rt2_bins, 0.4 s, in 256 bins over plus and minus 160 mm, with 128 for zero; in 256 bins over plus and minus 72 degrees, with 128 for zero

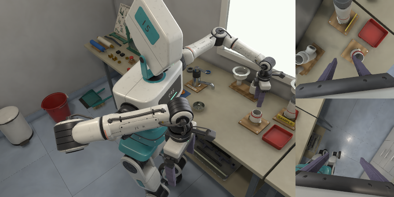R 336 -286 431, 0 0 -100, 0 -100 0, 128. L 456 475 130, 1 0 -100, 41 -91 1, 64. Base. Camera 535 -670 1133, -46 59 -67, 84 53 -11

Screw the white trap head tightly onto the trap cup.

0 128 128 128 128 128 128 0 111 190 140 128 129 190 128 128 128 128
